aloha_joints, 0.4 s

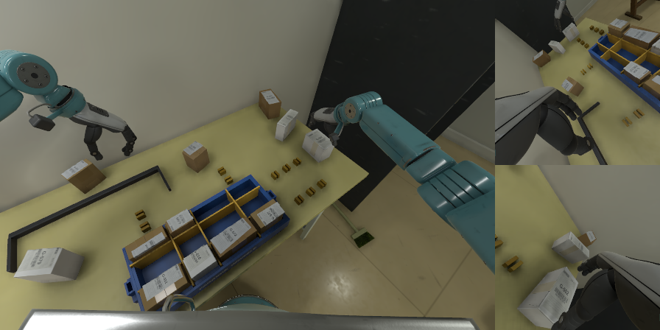R joints 61 26 -51 55 47 -49 -16, 675 -264 105, 15 -23 -96, 85 53 0, 96, tips 15 -12 123, 21 106 124, 4 106 126. L joints 67 62 -57 94 84 -83 -22, 469 359 216, -22 26 -94, -61 72 34, 46, tips 15 -16 124, 21 -77 125, 4 -77 125. Torso joints 362. Base. Head 1 52. Camera 125 1 611, 62 1 -79, 2 -100 0
[1.176, 1.083, -1.000, 1.642, 1.471, -1.447, -0.388, 0.48, 0.015, -0.016, 0.124, 0.021, -0.077, 0.125, 0.004, -0.077, 0.125, 1.064, 0.453, -0.891, 0.957, 0.821, -0.859, -0.285, 1.00, 0.015, -0.012, 0.123, 0.021, 0.106, 0.124, 0.004, 0.106, 0.126, 0.362, 0.000, 0.000, 0.000, 0.017, 0.906]

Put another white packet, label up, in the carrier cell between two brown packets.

[1.176, 1.083, -1.000, 1.642, 1.471, -1.447, -0.389, 0.48, 0.015, -0.016, 0.124, 0.021, -0.077, 0.125, 0.004, -0.077, 0.125, 1.057, 0.449, -0.891, 0.947, 0.820, -0.847, -0.288, 1.00, 0.015, -0.012, 0.123, 0.021, 0.105, 0.124, 0.004, 0.106, 0.126, 0.362, 0.000, 0.000, 0.000, 0.015, 0.907]
